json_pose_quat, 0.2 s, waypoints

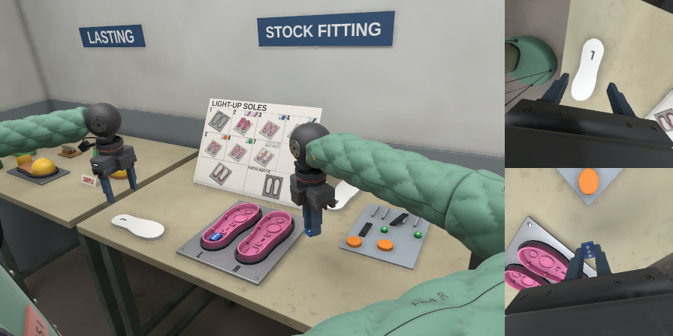R 703 88 81, 1 0 -100, -20 -98 0, 21. L 417 538 114, 0 0 -100, 92 38 0, 71. Base. Camera 191 -419 574, 52 74 -42, 79 -60 -8
{"right": {"position": [0.703, 0.088, 0.081], "rotation": [0.002, 0.995, -0.101, 0.003], "gripper": 0.021}, "left": {"position": [0.417, 0.538, 0.114], "rotation": [0.000, -0.555, -0.832, 0.000], "gripper": 0.071}, "base": [0.000, 0.000, 0.000]}

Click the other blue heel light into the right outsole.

{"right": {"position": [0.653, 0.130, 0.081], "rotation": [0.002, 1.000, 0.019, 0.000], "gripper": 0.010}, "left": {"rotation": [0.000, -0.554, -0.833, 0.000]}}
